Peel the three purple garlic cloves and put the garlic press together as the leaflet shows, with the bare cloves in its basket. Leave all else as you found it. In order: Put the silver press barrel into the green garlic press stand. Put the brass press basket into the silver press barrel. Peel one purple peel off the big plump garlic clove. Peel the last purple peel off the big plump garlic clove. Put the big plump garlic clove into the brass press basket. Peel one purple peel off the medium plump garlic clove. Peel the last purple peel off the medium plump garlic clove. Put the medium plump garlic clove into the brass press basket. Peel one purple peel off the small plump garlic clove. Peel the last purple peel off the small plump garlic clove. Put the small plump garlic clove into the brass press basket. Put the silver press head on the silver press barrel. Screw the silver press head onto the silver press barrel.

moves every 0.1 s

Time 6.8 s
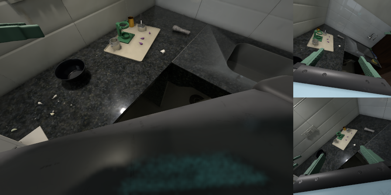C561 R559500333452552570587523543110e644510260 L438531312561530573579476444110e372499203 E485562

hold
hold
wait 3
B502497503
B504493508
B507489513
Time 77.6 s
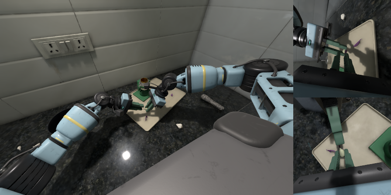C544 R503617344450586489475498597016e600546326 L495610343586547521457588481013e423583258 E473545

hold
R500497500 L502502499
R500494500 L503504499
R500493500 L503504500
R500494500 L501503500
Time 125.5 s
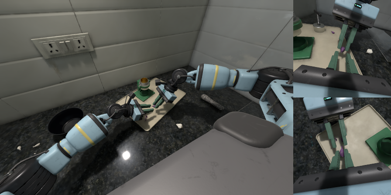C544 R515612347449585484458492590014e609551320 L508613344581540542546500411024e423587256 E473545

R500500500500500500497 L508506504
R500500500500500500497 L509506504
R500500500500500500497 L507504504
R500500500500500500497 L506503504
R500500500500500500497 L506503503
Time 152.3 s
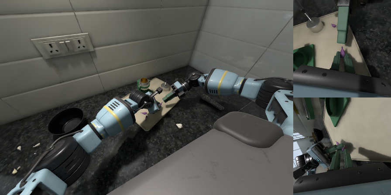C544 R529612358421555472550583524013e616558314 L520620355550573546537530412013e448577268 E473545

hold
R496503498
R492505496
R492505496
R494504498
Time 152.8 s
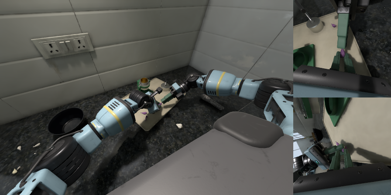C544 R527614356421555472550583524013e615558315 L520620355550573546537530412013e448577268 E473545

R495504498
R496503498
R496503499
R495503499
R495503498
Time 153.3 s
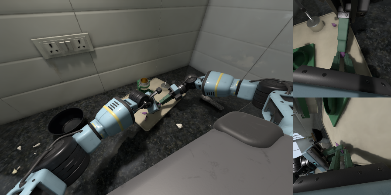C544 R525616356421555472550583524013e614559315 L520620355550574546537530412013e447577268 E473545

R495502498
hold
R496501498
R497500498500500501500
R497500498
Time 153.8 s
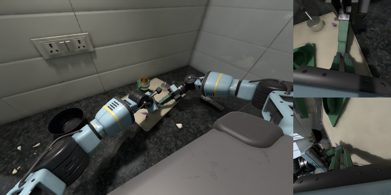C544 R524616356421555473550583524014e614560315 L519620355550574546537530412013e447577268 E473545

hold
hold
R500499500
R504498501
R506497502
R507497502
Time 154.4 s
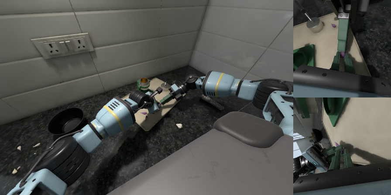C544 R526615356421555472550583524013e615559315 L520620355550573546537530412013e448577268 E473545

R505499502
R502500501
hold
R500499500500500500487
hold
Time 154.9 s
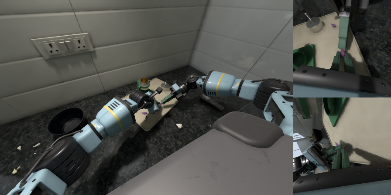C544 R527615356421555472550583524001e615559315 L520620355550573546537530412013e448577268 E473545

R500500500
hold
hold
hold
hold
hold
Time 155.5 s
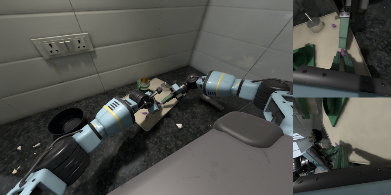C544 R527615356421555473550583524000e615559315 L520620355550573546537530412013e448577268 E473545

L501501500500500500510
L501501500500500500508
hold
hold
hold
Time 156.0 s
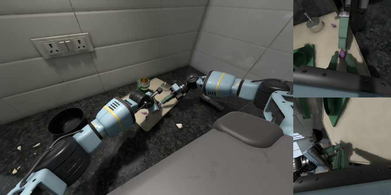C544 R527615356421555472550583524000e615559315 L520620355550573546537530412023e448577268 E473545

hold
hold
hold
hold
hold
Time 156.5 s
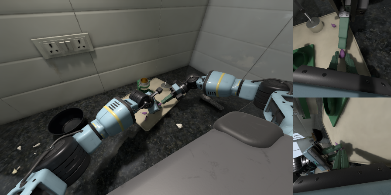C544 R527615356421555472550584524000e615559315 L521620355550573546537530412021e448577268 E473545

R500500500501500500500
R500500500504499499500 L498499500
R500500500508498497500
R500499500511498496500 L498499500
R500498500513497496500
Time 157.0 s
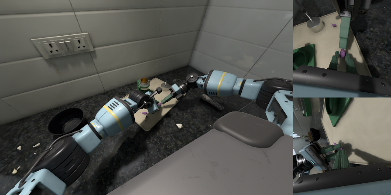C544 R527615356424560477552579534000e617558314 L520620355550573546537530412021e447577268 E473545

R500499500511497497500
R500500500508498498500
R500500500504499499500
hold
hold
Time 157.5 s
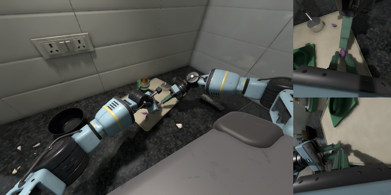C544 R527615356426565482553572545000e618556313 L520620355550573546537530412021e447577268 E473545

R500500500497502499500 L501500500
R500500500495503499500 L501499501
R499500500494503499500 L501499501
R500500500495503499500
R500500500497502499500
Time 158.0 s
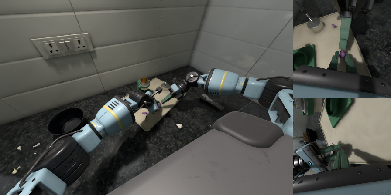C544 R527615356427565481556574536000e617556313 L520619355550573546537530412021e448577268 E473545

hold
hold
L500500500500500500479
hold
hold
hold
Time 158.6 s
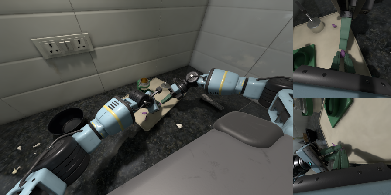C544 R527615356427565480557574536000e617556313 L520619355550573546537530412014e448577268 E473545

hold
hold
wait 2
R500500500500500500513
hold
hold
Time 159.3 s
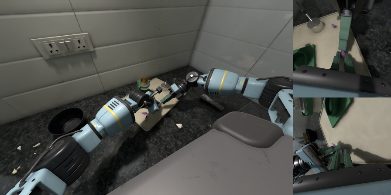C544 R527615356427565480557574535013e617556313 L520619355550573546537530412014e448577268 E473545

hold
R501499501
R504496501500499501500
R505495502500498504500
R504496501499496507500e499500501
R502497501499495508500
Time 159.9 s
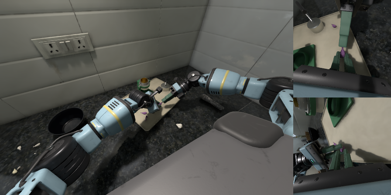C544 R529613357424561478551577537013e617556313 L520619355550573546537530412014e448577268 E473545

R500497501500496507500
R500499500500498505500
hold
hold
hold
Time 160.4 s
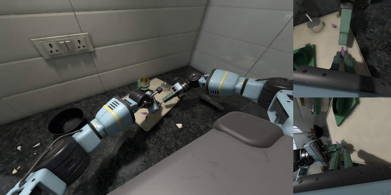C544 R529612357421555475544581539013e617557314 L520619355550573546537530412014e448577268 E473545

R496501498
R493503496
R493504496499499500500
R494504498
R495503499500500500500
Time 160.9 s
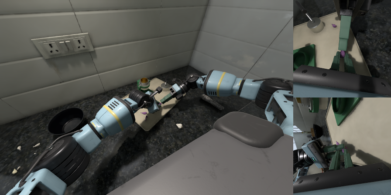C544 R526614356421555473544581538013e616558314 L520619355550573546537530412014e448577268 E473545

R496503498 L500500500
hold
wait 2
R498502499
R496502498
R495503498
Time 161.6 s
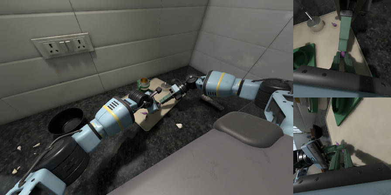C544 R525614356421555474544581538013e615558314 L519620355550574546537530412014e447577268 E473545

R495503497
R495503497
R495503496
R495503496
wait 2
R495503496
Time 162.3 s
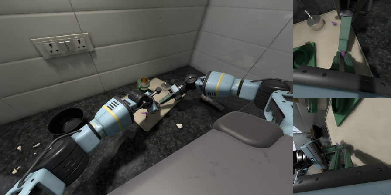C544 R524615356421555475544581538013e615559315 L519620355549574546537530412014e447577268 E473545

R494504496
R493504496
R492504496
hold
hold
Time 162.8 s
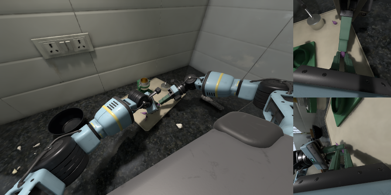C544 R523615356421556475545581538013e615559315 L518621355548575546537530412014e447577268 E473545

hold
R493504495
hold
R492505495
R492505495
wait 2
R499500497
R506495499500499500503
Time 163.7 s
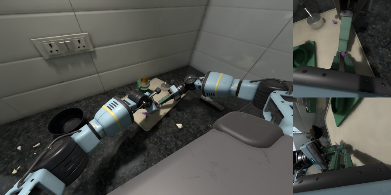C544 R524615356421555475544581538013e615559315 L518621355548575546537530412014e447577268 E473545

R510491502502501497500
R513489506505504494504
R513488508509507491500
R512488508510508489500
R509489507509507491500 L500497500
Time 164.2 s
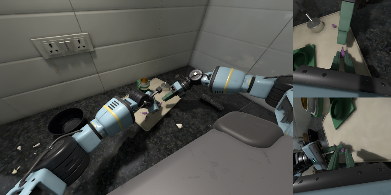C544 R530610358427567488558570543020e621553311 L520619355550573546537530412014e448577268 E473545

R506493505508503493500 L500495500499498499500
R503497502513493497500 L500496500493490494500
R501499501520481500500 L499499500486481488500
R501500500528471501500 L500500500480472483500
R500500500534464502500 L500500500476466479500
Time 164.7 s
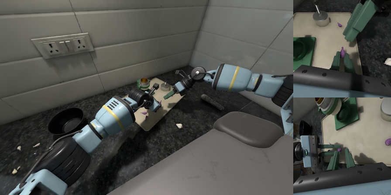C544 R532608360431573496547548574020e623551309 L520618355550573546562506422014e448578267 E473545

R500500500536462502500 L500500500474463477500
R500500500537461502500 L500500500474462476500
R500500500538461502500e500499500 L500500500474462476500e502504498
R500500500536462502500 L501500500474463476500e499498501
R500500501530469501500 L500500501473463476500
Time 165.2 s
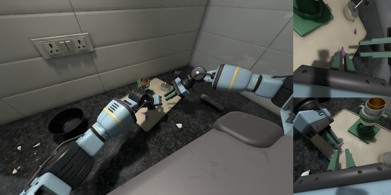C544 R532608360431572496479486597020e623552309 L520618355550573547585449489014e450581266 E473545

R500501500521478501500 L500501500473463476500e501500501
R500500500511488501500 L501500500473462476500
R500500500504496500500 L500499500473463477500e499499501
R500500500 L500500499473463476500e499499501
R499500500 L499500500473462476500e497497501
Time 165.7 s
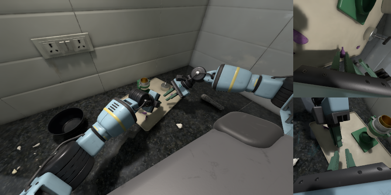C544 R532608360431573496460467585020e623552309 L520618355550573546535434567014e450581266 E473545

R495505500 L500500500473463476500
R490512499 L500501500474464477500e500500501
R488513499 L501500500479470481500
R489511499 L500499500485479487500
R494507499 L500500500491489493500
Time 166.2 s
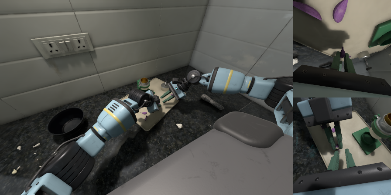C544 R528612359431573496460467585020e620555311 L520618355550573546470464589014e450581266 E473545

R498502500 L500500500497496498500
hold
hold
R497503500
R494506501
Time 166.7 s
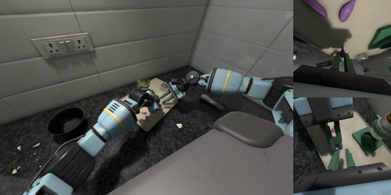C544 R526614360431573496460467585020e619555312 L520618355550573546463470588014e451581266 E473545

R493507501
R495505500
R496504499
R496504499
R496505499
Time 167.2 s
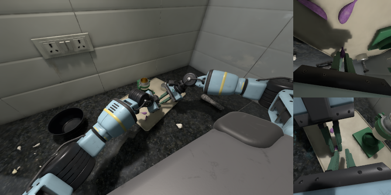C544 R523616360431573496460467585020e617557313 L520618355549574546463470588014e450581266 E473545

R495505499
R495506499
R494506499
hold
hold
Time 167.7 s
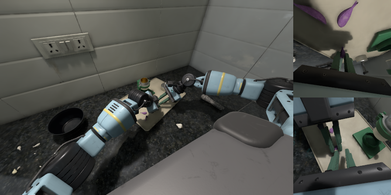C544 R522617360432573496460467585020e616557314 L519619355548575546463470588014e450581266 E473545

hold
R495505498
R494506498
R494507498 L507493500
R494507498
hold
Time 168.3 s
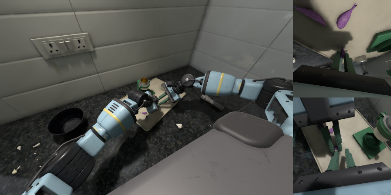C544 R522618360431573496460467585020e616558314 L518620355547575545463470588014e450581266 E473545

hold
R499501498
R503497498
R506494499
R507494500
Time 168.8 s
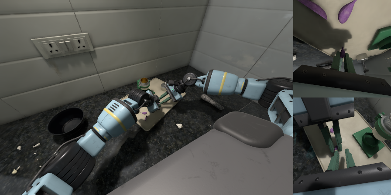C544 R524616360431573496460467585020e617557313 L520618355550574546463470588014e451581266 E473545

R506498501
R504503502
R500506501
R497505501
R496504500
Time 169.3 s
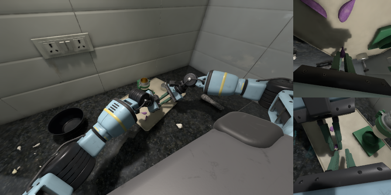C544 R525617360431573496460467585020e618557313 L520618355550573546463470588014e451581266 E473545

R496503500
R496504499
R497504499
R498503498
R498502498 L501498501501500499500
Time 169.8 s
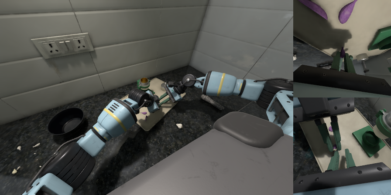C544 R524618361431573496460467585020e617558313 L520618355550574546463470588014e451581266 E473545

hold
hold
R504497498 L502498501
R508493498499499500500
R508493497498499503500
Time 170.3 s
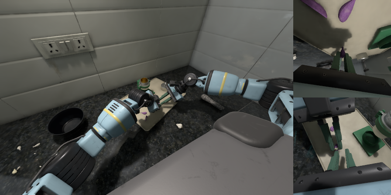C544 R525617360431572495460467585020e618557313 L520618355550573546463470588014e450581266 E473545

R507497497496499505503
R505501495494499508500
R504503494493499509500
R501505494495499507500
R497504497498499504500
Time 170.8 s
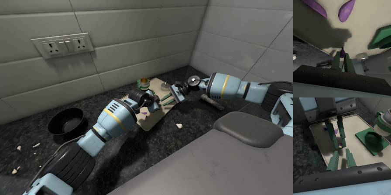C544 R527617357423562488462470588023e620559311 L520618355550573546463470588014e450581266 E473545

R493505498499500502500
R492505498e496500504
R493505498
R494504499
hold
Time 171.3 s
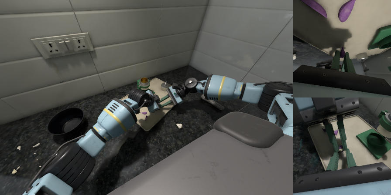C544 R524620356422561487463470588023e618560312 L520618355550573546463470588014e450581266 E473545

hold
hold
hold
R499499499500500500496
hold
hold
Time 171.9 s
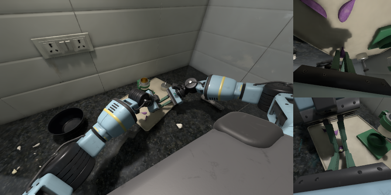C544 R523620356422561487463470588019e618560312 L520618355550573546463470588014e450581266 E473545

R500500500500500500496
hold
R500500500500500500496
hold
R500500500500500500496
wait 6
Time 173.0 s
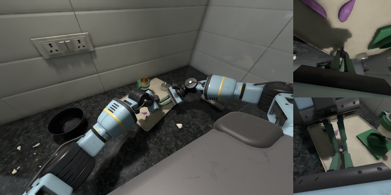C544 R523620356422561488463470588013e618560312 L520618355550573546463470588014e450581266 E473545

R500500500500500500492
hold
hold
hold
hold
L499499499
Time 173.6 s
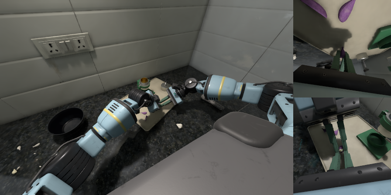C544 R523620356422561487463470588013e618560312 L520618355550573546463470588014e450581266 E473545

L498497498
L497496497
L496495497
L496494497
L496494497
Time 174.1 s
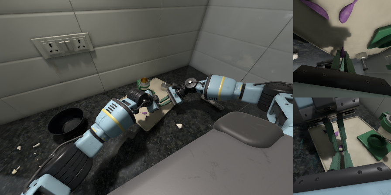C544 R523619356421560487462470588012e618560312 L519616354550573546463470588014e448582265 E473545

L497495497
hold
hold
hold
R504500491
